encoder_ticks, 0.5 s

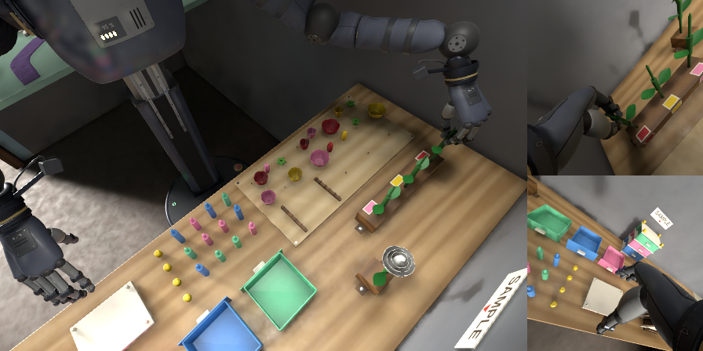R joints 43 82 -63 133 -141 59 -117, 430 -310 214, 0 0 -100, 100 0 0, 96, tips 15 -12 123, 21 106 124, 4 106 125, -13 107 122, -28 104 102. L joints 36 38 7 54 48 -68 -39, 613 547 149, 2 1 -100, -99 17 -1, 4, tips 14 -38 124, 23 -56 125, 6 -56 126, -10 -42 58, -21 -41 53. Torso joints 820. Base. Camera 772 -32 742, -48 21 -85, 54 84 -10
2537,2980,1326,3559,438,2718,721,96,15,-12,123,21,106,124,4,106,125,-13,107,122,-28,104,102,2456,2484,2128,2662,2597,1278,1600,4,14,-38,124,23,-56,125,6,-56,126,-10,-42,58,-21,-41,53,820,0,0,2048

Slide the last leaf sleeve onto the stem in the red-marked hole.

2537,2980,1326,3559,438,2718,721,96,15,-12,123,21,106,124,4,106,125,-13,107,122,-28,104,102,2454,2478,2128,2643,2598,1296,1586,0,13,-44,122,23,-54,124,6,-53,124,-10,-42,58,-21,-41,53,820,0,0,2048
